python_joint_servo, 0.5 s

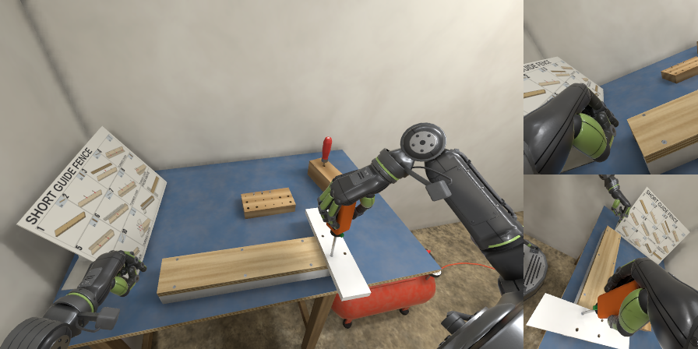R joints -2 60 26 116 98 -97 -43, 332 -362 1027, 0 1 -100, 42 91 0, 32, tips -4 20 121, 21 63 123, 5 71 124, -11 79 121, -28 67 110. L joints 15 30 -31 109 31 -37 24, 505 74 909, 31 -47 -83, -85 26 -46, 0, tips 21 -44 80, 17 -48 124, 6 -44 75, -10 -40 66, -22 -38 59. Torso joints 468. Base. Camera 96 -38 1449, 70 -36 -62, -45 -89 0
right.servo_j([-0.042, 1.040, 0.459, 2.017, 1.714, -1.688, -0.752])
right.gripper.move(0.032)
right.move_thumb(-0.004, 0.020, 0.121)
right.move_index(0.021, 0.063, 0.123)
right.move_middle(0.005, 0.071, 0.124)
right.move_ring(-0.011, 0.079, 0.121)
right.move_little(-0.028, 0.067, 0.110)
left.servo_j([0.258, 0.523, -0.536, 1.910, 0.543, -0.653, 0.411])
left.gripper.move(0.000)
left.move_thumb(0.021, -0.044, 0.080)
left.move_index(0.017, -0.048, 0.124)
left.move_middle(0.006, -0.044, 0.075)
left.move_ring(-0.010, -0.040, 0.066)
left.move_little(-0.022, -0.038, 0.059)
torso.move(0.468)
base.move(0.000, 0.000, 0.000)

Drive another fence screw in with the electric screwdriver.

right.servo_j([-0.002, 1.081, 0.466, 2.020, 1.763, -1.708, -0.682])
right.gripper.move(0.019)
right.move_thumb(0.018, 0.069, 0.101)
right.move_index(0.020, 0.042, 0.115)
right.move_middle(0.005, 0.057, 0.120)
right.move_ring(-0.012, 0.072, 0.121)
right.move_little(-0.028, 0.068, 0.109)
left.servo_j([0.257, 0.524, -0.536, 1.911, 0.543, -0.653, 0.411])
left.move_thumb(0.022, -0.044, 0.080)
left.move_index(0.017, -0.047, 0.125)
left.move_middle(0.006, -0.043, 0.075)
left.move_ring(-0.010, -0.040, 0.067)
left.move_little(-0.022, -0.038, 0.060)
